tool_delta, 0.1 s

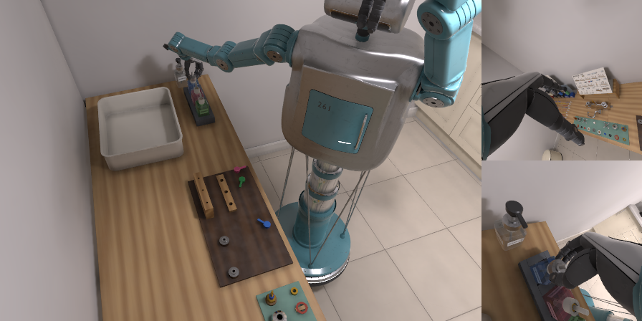R -234 1006 1441, -13 98 -13, 69 19 70, 28, tips 16 26 124, 24 68 125, 6 68 125. L 214 266 556, -9 98 -16, 46 19 87, 96, tips 15 12 123, 21 -106 124, 4 -106 125. Base. Camera 1133, 0 75 66, 100 0 0

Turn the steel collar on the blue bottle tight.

R500500501500498487502t500499500i500502500m500502500 L500500500
